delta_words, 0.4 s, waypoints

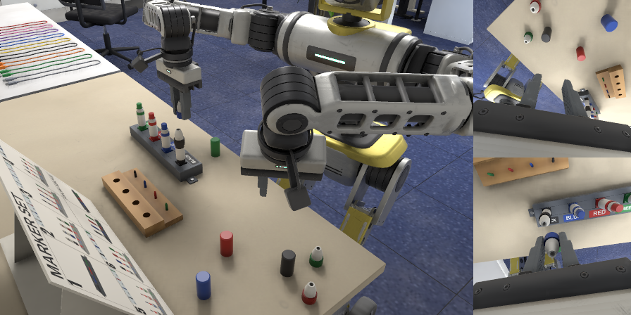R -126 438 817, 0 100 -1, -66 1 75, 24. L 69 391 476, 4 92 38, -99 0 11, 35. Base. Camera 601, 0 57 82, 100 -1 0

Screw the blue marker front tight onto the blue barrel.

R left 51 down 19 away 34 ccw 6 close 10 L right 0 B500500500
